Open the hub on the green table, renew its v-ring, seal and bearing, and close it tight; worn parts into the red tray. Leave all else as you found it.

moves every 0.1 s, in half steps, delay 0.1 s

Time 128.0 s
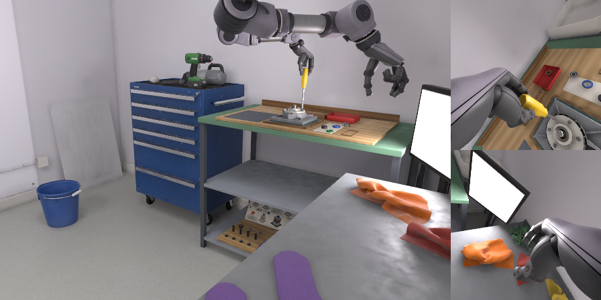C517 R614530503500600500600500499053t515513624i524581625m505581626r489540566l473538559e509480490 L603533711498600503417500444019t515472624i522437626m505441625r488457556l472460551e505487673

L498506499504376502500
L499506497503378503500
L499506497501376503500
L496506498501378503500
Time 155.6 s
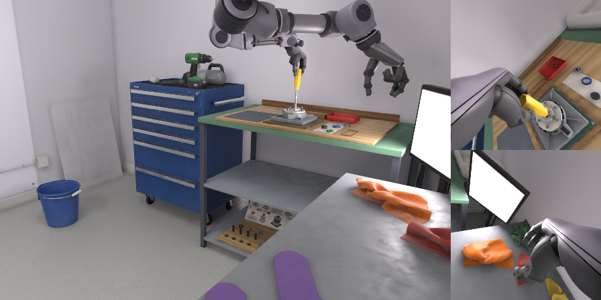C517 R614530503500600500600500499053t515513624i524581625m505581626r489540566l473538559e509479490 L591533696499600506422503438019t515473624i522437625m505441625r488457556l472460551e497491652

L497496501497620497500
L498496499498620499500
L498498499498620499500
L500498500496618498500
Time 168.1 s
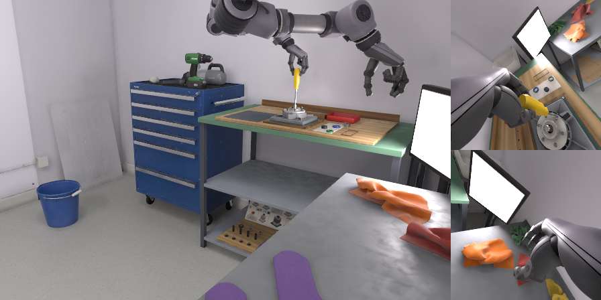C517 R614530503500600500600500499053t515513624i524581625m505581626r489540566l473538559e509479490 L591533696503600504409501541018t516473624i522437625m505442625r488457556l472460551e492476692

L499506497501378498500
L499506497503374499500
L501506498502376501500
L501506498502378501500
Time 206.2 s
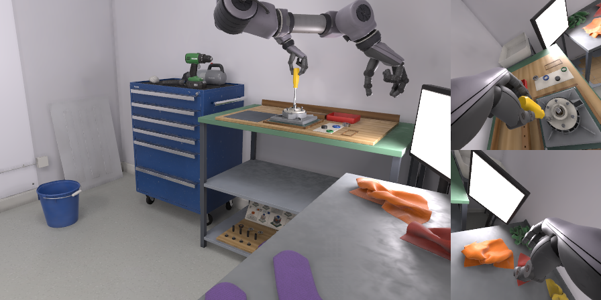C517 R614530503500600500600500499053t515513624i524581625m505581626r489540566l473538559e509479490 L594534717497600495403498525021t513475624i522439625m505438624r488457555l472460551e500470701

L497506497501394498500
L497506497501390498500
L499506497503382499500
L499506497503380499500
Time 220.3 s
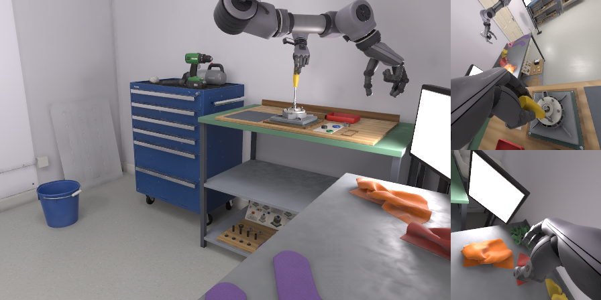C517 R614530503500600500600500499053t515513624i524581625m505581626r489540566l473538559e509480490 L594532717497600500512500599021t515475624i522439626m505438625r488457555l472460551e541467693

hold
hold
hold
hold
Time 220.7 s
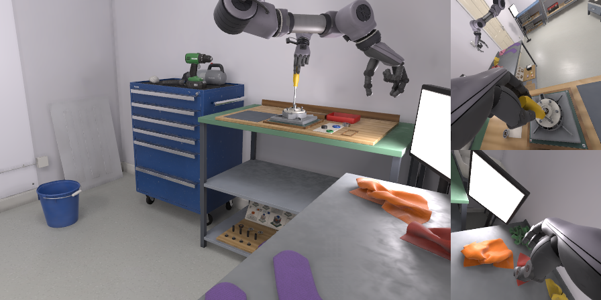C517 R614530503500600500600500499053t515513624i524581625m505581626r489540566l473538559e509479490 L594532717495600501520500598021t515475624i522439626m505438625r488457555l472460551e544466692

L502502501
L503504499
L503506499
L498508499498492499500
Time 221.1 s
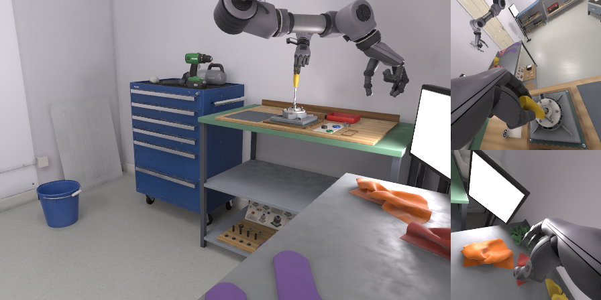C517 R614530503500600500600500499053t515513624i524581625m505581626r489540566l473538559e509479490 L594532717495600501520500598021t515475624i522439626m505438625r488457555l472460551e545465691

L500506500501450498500
L497504501502406501500
L495504502500380500500
L498504499499378497500
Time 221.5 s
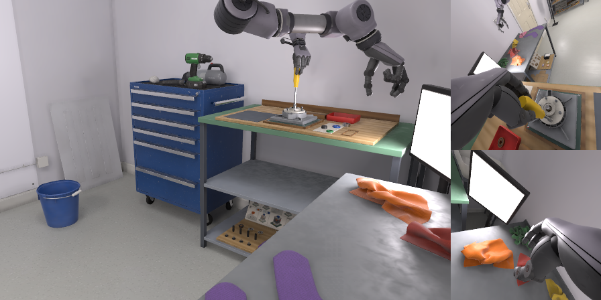C517 R614530503500600500600500499053t515513624i524581625m505581626r489540566l473538559e509479490 L594533717495600500476499597021t515475624i522439626m505438624r488457555l472460551e534468696

L498498499499378497500
L498500499499382497500
L498500499499388497500
L499500497499394497500
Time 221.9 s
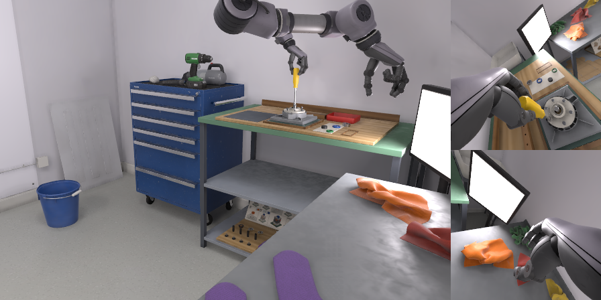C517 R614530503500600500600500499053t515513624i524581625m505581626r489540566l473538559e509479490 L594534717497600496410499543021t515475624i522439626m505438624r488457555l472460551e504470702

L499500497501396498500
L501500498501396498500
L501500498501392498500
L500500500503386499500
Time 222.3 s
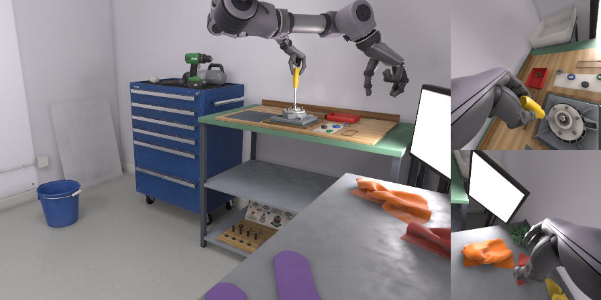C517 R614530503500600500600500499053t515513624i524581625m505581626r489540566l473538559e509479490 L594533717501600495405500469021t515475624i522439626m505438624r488457555l472460551e492476692

L499500497502382501500
L501500498502376501500
L500500500504376502500
L501500498501376503500
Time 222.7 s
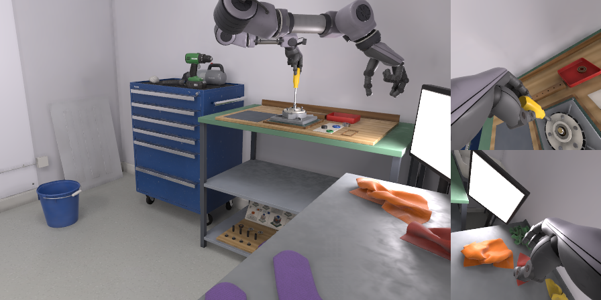C517 R614530503500600500600500499053t515513624i524581625m505581626r489540566l473538559e509480490 L594533717505600498463500407021t515475624i522439626m505438624r488457555l472460551e502487672

L501500498501378503500
L501500498501376503500
L499500497501392503500
L499498497501436503500
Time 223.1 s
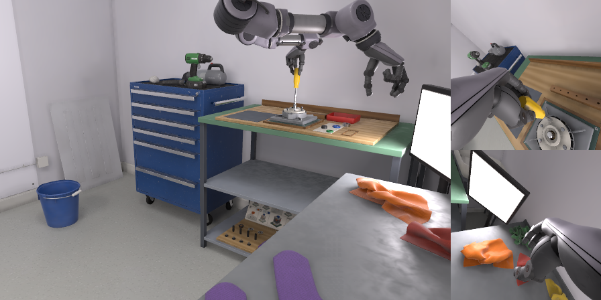C517 R614530503500600500600500499053t515513624i524581625m505581626r489540566l473538559e509480490 L594533717505600502548500412021t515475624i522439626m505438624r488457555l472460551e525488662

hold
hold
hold
hold
hold
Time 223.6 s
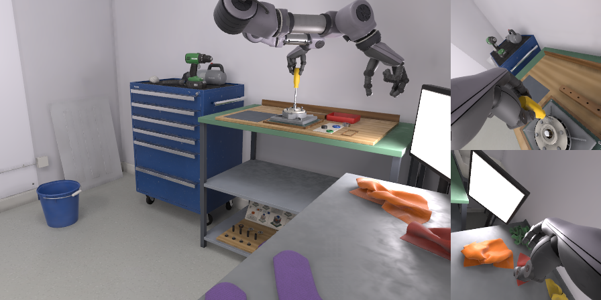C517 R614530503500600500600500499053t515513624i524581625m505581626r489540566l473538559e509479490 L594533717503600503562501422021t515475624i522439626m505438625r488457555l472460551e533485663

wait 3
L500490500
L502484501500506500500
L513488501500548500500
L521498498500594500500
L524500491500618500500
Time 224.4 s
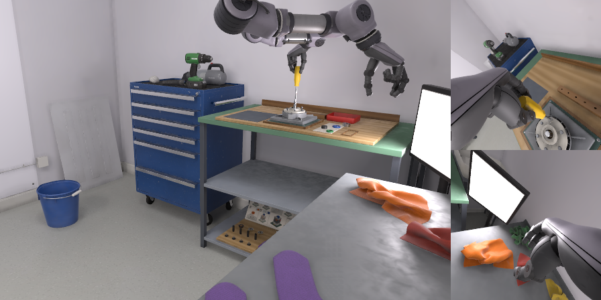C517 R614530503500600500600500499053t515513624i524581625m505581626r489540566l473538559e509479490 L595531717504600503552500414021t515475624i522439626m505438625r488457555l472460551e531486662

L525498489500622500500
L525498487500622500500
L523500484499624497500
L519500478499624497500
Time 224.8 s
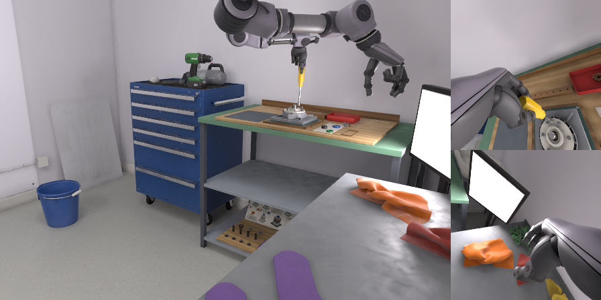C517 R614530503500600500600500499053t515513624i524581625m505581626r489540566l473538559e509479490 L601531715503600499467500405021t515475624i522439626m505438625r488457555l472460551e514489665

L516498474499622497500
L512498473497622497500
L508496473496620498500
L502496472498622499500
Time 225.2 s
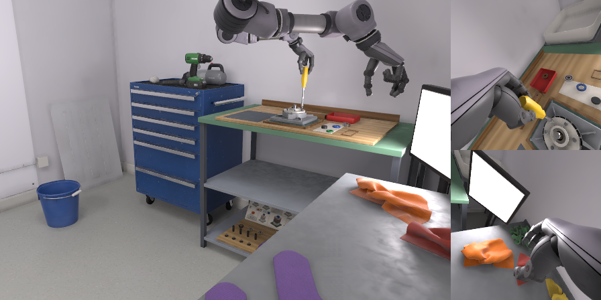C517 R614530503500600500600500499053t515513624i524581625m505581626r489540566l473538559e509479490 L604532710501600497406500467021t515475624i522439626m505438625r488457555l472460551e503484680

L500498471496622498500
L495496473496622498500
L492496474496622498500
L487496475496622500500
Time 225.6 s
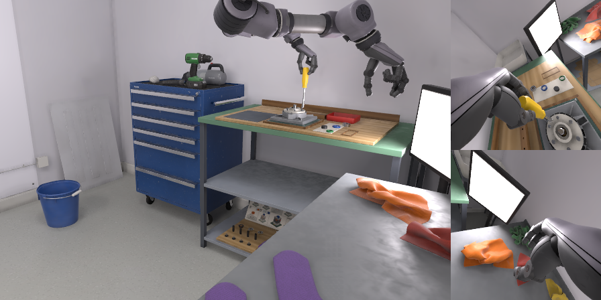C517 R614530503500600500600500499053t515513624i524581625m505581626r489540566l473538559e509479490 L603532704497600498415499553021t515475624i522439626m505438625r488457555l472460551e510477692

L487498476497624501500
L491506485497622501500
L497514492497616503500
L500508496498572504500
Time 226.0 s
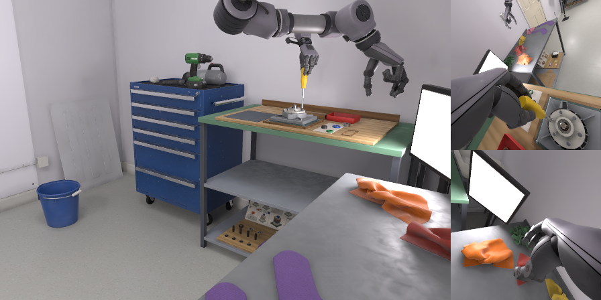C517 R614530503500600500600500499053t515513624i524581625m505581626r489540566l473538559e509480490 L600533700497600500488500599021t515475624i522439626m505438625r488457555l472460551e533475688

hold
L498500499501506503500
hold
hold
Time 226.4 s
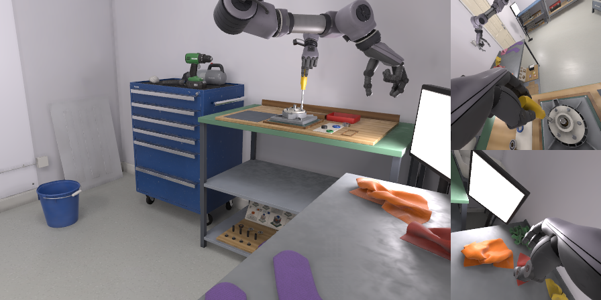C517 R614530503500600500600500499053t515513624i524581625m505581626r489540566l473538559e509480490 L600534700496600500520500598021t515475624i522439626m505438625r488457555l472460551e544472683

hold
L502502501
L504504500
L503508499
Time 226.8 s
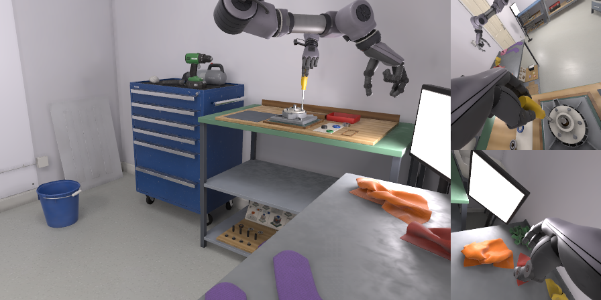C517 R614530503500600500600500499053t515513624i524581625m505581626r489540566l473538559e509479490 L601534699495600500520501598021t515475624i522439626m505438625r488457555l472460551e545472683

L499508497501492498500
L498508499501450498500
L496508500500404500500
L493508501500380500500
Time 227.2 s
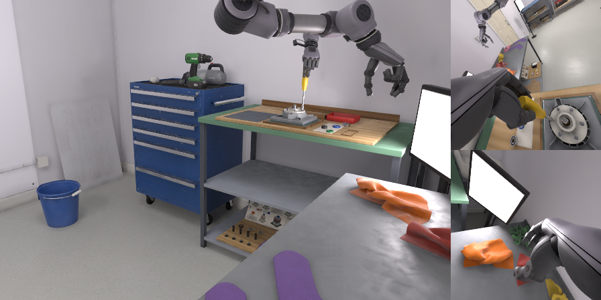C517 R615530503500600500600500499053t515513624i524581625m505581626r489540566l473538559e509479490 L602535699496600501506500600021t515475624i522439626m505438624r488457555l472460551e541473684

L495508498498378499500
L495508498498376499500
L495508498499378497500
L495508498499378497500
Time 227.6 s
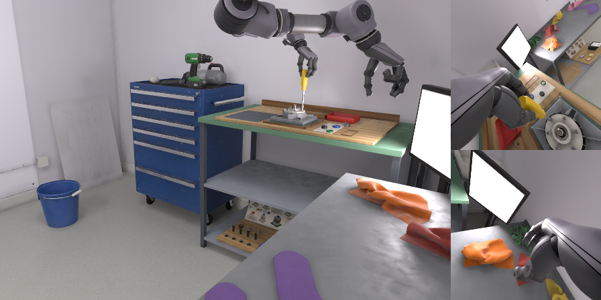C517 R614530503500600500600500499053t515513624i524581625m505581626r489540566l473538559e509479490 L602534700496600498427499568021t515475624i522439626m505438624r488457555l472460551e513478690

L495508498499380497500
L495508496501380498500
L495508496500378500500
L497508497502378501500
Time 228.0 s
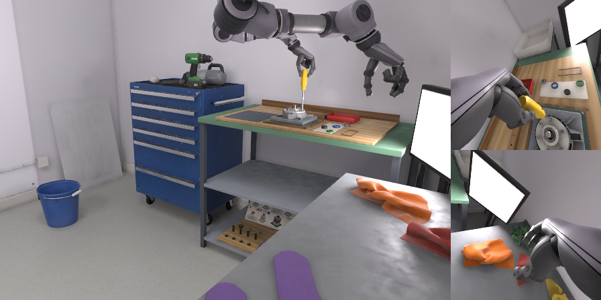C517 R614530503500600500600500499053t515513624i524581625m505581626r489540566l473538559e509479490 L601534700500600496401500486021t515475624i522439626m505438624r488457555l472460551e499485677

L496508498502378501500
L497508497502376501500
L497508497502376501500
L500508496501376503500
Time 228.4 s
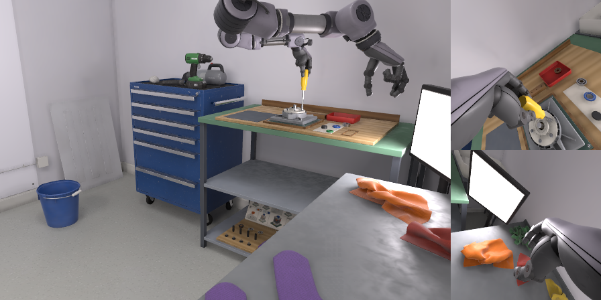C517 R614530503500600500600500499053t515513624i524581625m505581626r489540566l473538559e509480490 L601534700504600497448500415021t515475624i522439626m505438624r488457555l472460551e508492655

L497508497501378503500
L497508497501378503500
L497508497501388503500t505462484
L497506497501426503500
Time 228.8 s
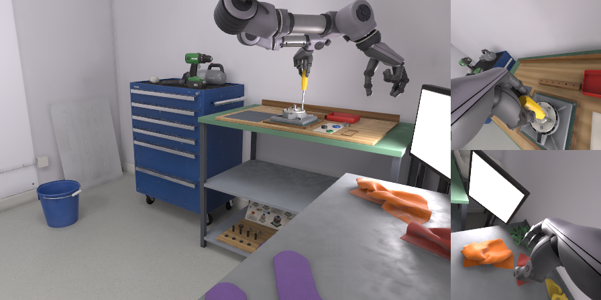C517 R614530503500600500600500499053t515513624i524581625m505581626r489540566l473538559e509480490 L601534700505600502534500406021t515475624i522439626m505438624r488457555l472460551e530489648

L497506497498472504500
hold
hold
L496500498
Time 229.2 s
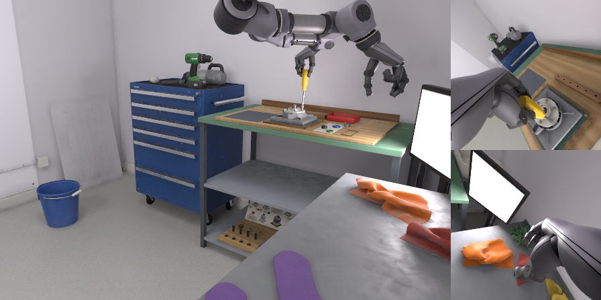C517 R614530503500600500600500499053t515513624i524581625m505581626r489540566l473538559e509480490 L601534700503600503563500422021t515475624i522439626m505438624r488457555l472460551e539485650

L496496498500508500500
L499496502500548500500
L501498503500594500500
L498500499500616500500
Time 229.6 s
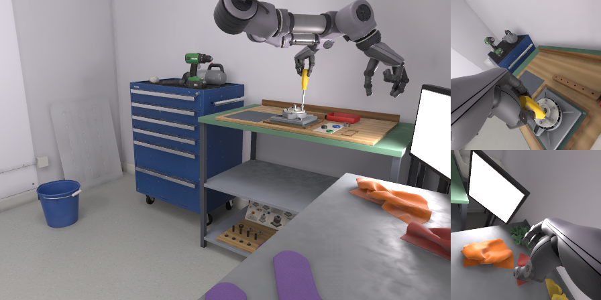C517 R614530503500600500600500499053t515513624i524581625m505581626r489540566l473538559e509479490 L601534700503600502551500414021t515475624i522439626m505438625r488457555l472460551e536487649

L500498500501622498500
L502498501501624498500
L499498502501622498500
L500498500499622497500
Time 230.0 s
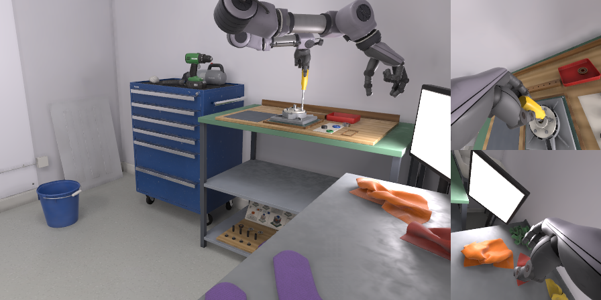C517 R614530503500600500600500499053t515513624i524581625m505581626r489540566l473538559e509479490 L601534700503600499467500406021t515475624i522439626m505438625r488457555l472460551e514492651

L500496500499624497500
L500496500499624497500
L500496500498624499500
L502496501496624498500
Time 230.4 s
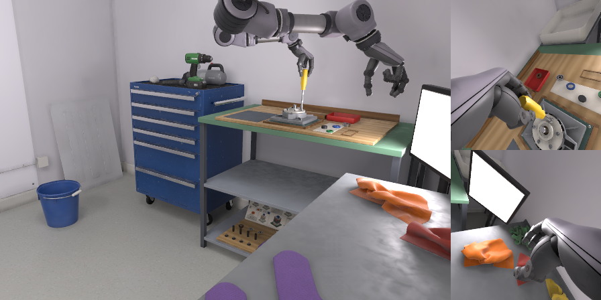C517 R614530503500600500600500499053t515513624i524581625m505581626r489540566l473538559e509479490 L601534699500600498406500466021t515475624i522439626m505438625r488457555l472460551e500488670

L502496501496622498500
L500496500496620500500
L502496501496624500500
L502496501496622500500
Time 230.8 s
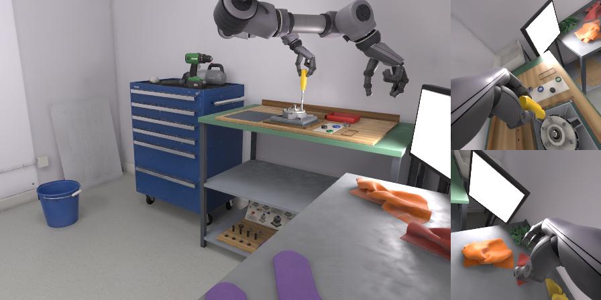C517 R614530503500600500600500499053t515513624i524581625m505581626r489540566l473538559e509479490 L601534699497600498415499552021t515475624i522439626m505438625r488457555l472460551e507479690

L501496498498624499500
L501496498497626501500
L501496498498614504500
L502494496498574504500
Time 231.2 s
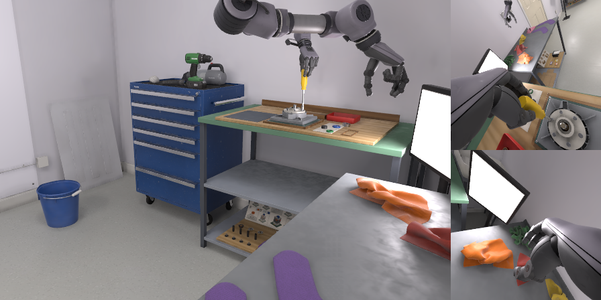C517 R614530503500600500600500499053t515513624i524581625m505581626r489540566l473538559e509480490 L601534700497600500487500599021t515475624i522439626m505438624r488457555l472460551e533475687

L502496496499528502500
hold
L500498500
hold
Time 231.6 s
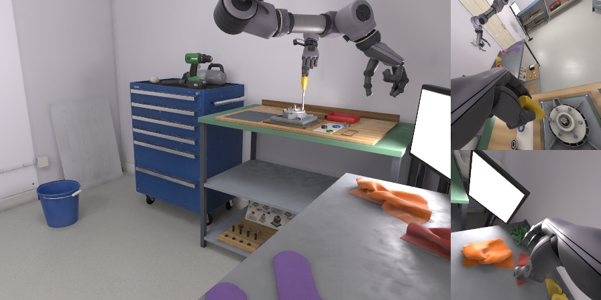C517 R614530503500600500600500499053t515513624i524581625m505581626r489540566l473538559e509480490 L601534699497600500520500598021t515475624i522439626m505438625r488457555l472460551e544472683

hold
L500502500499500502500
L500504500
L500506500
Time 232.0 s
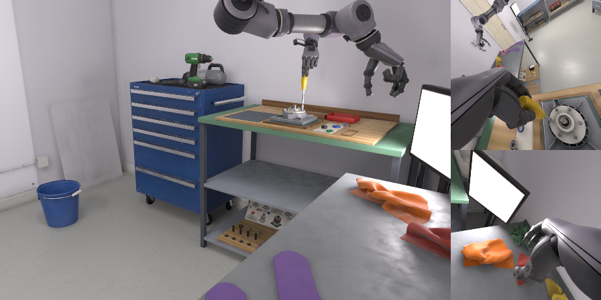C517 R614530503500600500600500499053t515513624i524581625m505581626r489540566l473538559e509479490 L601534699496600500520501598021t515475624i522439626m505438625r488457555l472460551e544472683

L498508499500492500500
L498508499502450501500
L496508500502406501500
L493508501500382500500
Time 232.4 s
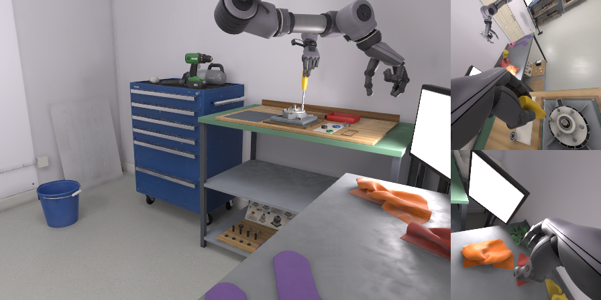C517 R615530503500600500600500499053t515513624i524581625m505581626r489540566l473538559e509479490 L601534699496600500496500600021t515475624i522439626m505438624r488457555l472460551e540473684

L496508498498378499500
L496508498499376497500
L495508498501376498500
L495508498501378498500
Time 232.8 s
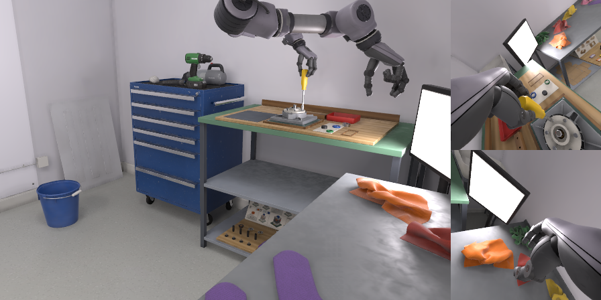C517 R614530503500600500600500499053t515513624i524581625m505581626r489540566l473538559e509479490 L601534700497600497420499560021t515475624i522439625m505438624r488457555l472460551e512478691

L495508496499378497500
L495508496499378497500
L496506498500378500500
L499506497502376501500
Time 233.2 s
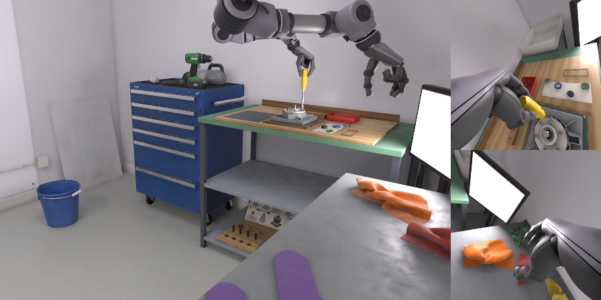C517 R614530503500600500600500499053t515513624i524581625m505581626r489540566l473538559e509479490 L601534700502600495403500475021t515475624i522439626m505438624r488457555l472460551e499485677

L498508499504378502500
L499506497502380501500
L497506497502378501500
L499506497501376503500
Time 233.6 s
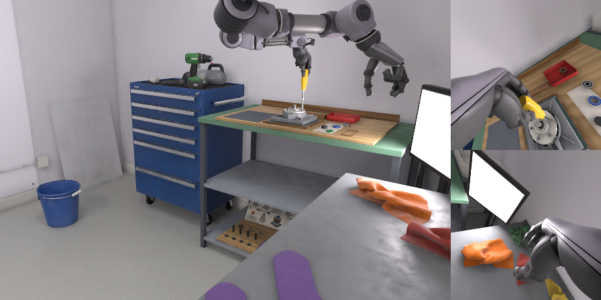C517 R614530503500600500600500499053t515513624i524581625m505581626r489540566l473538559e509480490 L601534700505600498457500410021t514475624i522439626m505438624r488457555l472460551e508492655

L499506497501376503500
L499506497501376503500
L497506497501386503500
L497500497501428503500
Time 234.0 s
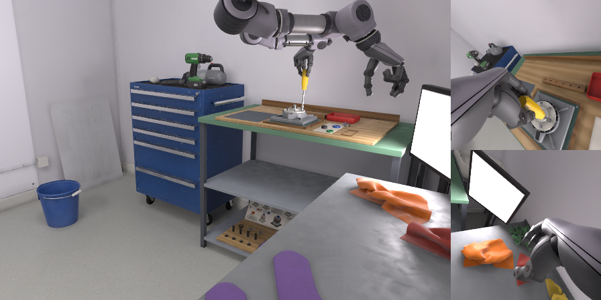C517 R614530503500600500600500499053t515513624i524581625m505581626r489540566l473538559e509480490 L601534700505600502544500410021t514475624i522439626m505438624r488457555l472460551e530488648

L496494498501478503500
L498494499499542502500
L502498501499594502500
L498502499500620500500
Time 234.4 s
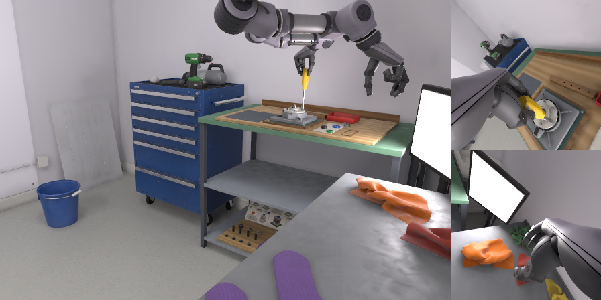C517 R614530503500600500600500499053t515513624i524581625m505581626r489540566l473538559e509480490 L601533700504600502543500410021t515475624i522439626m505438625r488457555l472460551e536487649

L498500499500624500500
L499496502501624498500
L500496500501622498500
L500498500501624498500
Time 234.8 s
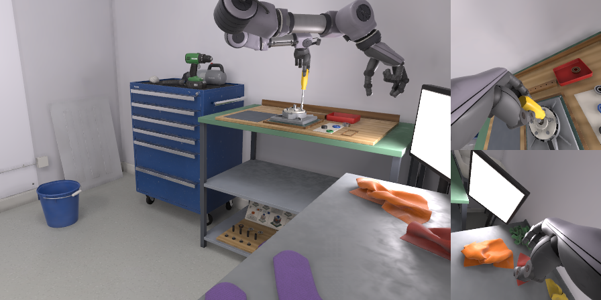C517 R614530503500600500600500499053t515513624i524581625m505581626r489540566l473538559e509479490 L601533700503600498457500410021t515475624i522439626m505438625r488457555l472460551e514492651

L500498500499624497500
L502496501497624497500
L500496500497624497500
L500496500498624499500
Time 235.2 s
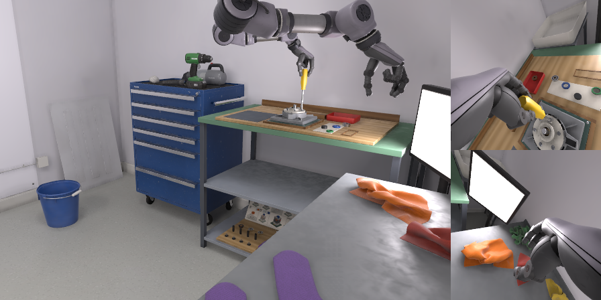C517 R614530503500600500600500499053t515513624i524581625m505581626r489540566l473538559e509479490 L601534699500600497403500478021t515475624i522439626m505438625r488457555l472460551e500488671

L502496501498620499500
L502496501496624498500
L502496501496622500500
L502496501497622501500
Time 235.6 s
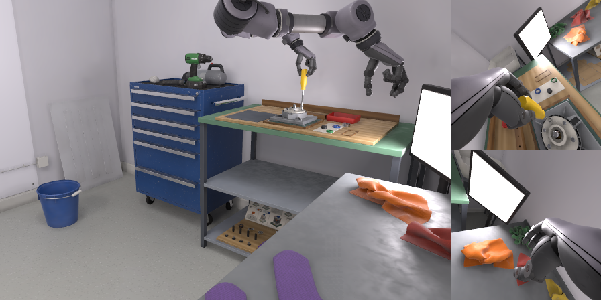C517 R614530503500600500600500499053t515513624i524581625m505581626r489540566l473538559e509479490 L601534700497600498421499562021t515475624i522439626m505438625r488457555l472460551e507479690

L503496499497622501500
L501496498497622501500
L502496496497616501500
L502494496497574501500
